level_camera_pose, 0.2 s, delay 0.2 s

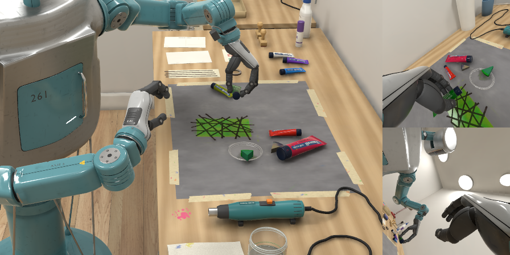R -62 645 1207, 50 34 79, -4 -91 42, 30, tips 15 24 124, 21 69 125, 4 69 125. L 130 782 1558, -24 95 -20, -97 -24 5, 19, tips 16 -29 124, 23 -62 125, 6 -63 125. Camera 904, 0 50 87, 100 0 0
R485661552550534579496409542030t500500500i500500500m500500500 L533696639476595480403476505019t500500500i500500500m500500500

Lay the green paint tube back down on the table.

R485661552550535579496409542031 L544704661491598485401489487003t501487496i499506498m500507497
